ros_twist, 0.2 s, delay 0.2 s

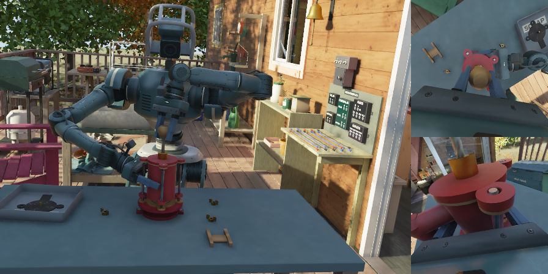R 503 110 116, 11 96 -26, 99 -12 0, 94. L 504 108 269, 28 -13 -95, -46 -89 -2, 38. Base. Camera 1737 419 587, -96 -14 -24, -16 98 7

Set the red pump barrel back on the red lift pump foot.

right_twist: {linear: {x: 0.000, y: 0.000, z: -0.033}, angular: {x: 0.00, y: 0.00, z: 0.00}}
right_gripper: {position: 0.084}
left_twist: {linear: {x: -0.001, y: -0.001, z: -0.048}, angular: {x: 0.00, y: 0.00, z: 0.00}}
left_gripper: {position: 0.029}
cmd_vel: {linear: {x: 0.000, y: 0.000}, angular: {z: 0.00}}
